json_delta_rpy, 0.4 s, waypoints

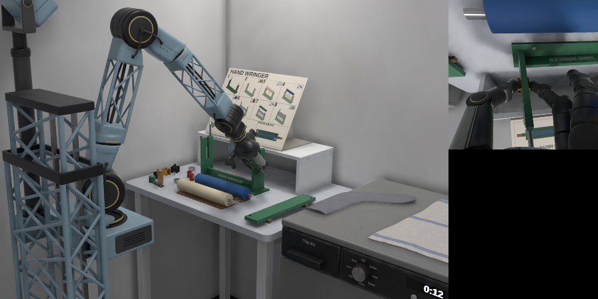R 679 -100 102, 62 9 -78, 1 99 13, 19, tips 0 -21 175, 30 94 177, 0 21 179, -30 94 177. Camera -938 -1503 754, 69 67 -26, 70 -72 0

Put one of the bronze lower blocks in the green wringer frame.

{"arm": {"position": {"x": -1.4, "y": -1.6, "z": -0.4}, "rotation": {"roll": 0.0, "pitch": 0.1, "yaw": -0.1}, "grip": 0.15, "thumb": {"thumb_x": 0.0, "thumb_y": -2.7, "thumb_z": 0.0}, "index": {"index_x": 0.0, "index_y": 0.8, "index_z": -0.3}, "middle": {"middle_x": 0.0, "middle_y": 2.1, "middle_z": 0.0}, "ring": {"ring_x": 0.0, "ring_y": 0.7, "ring_z": 0.0}}}
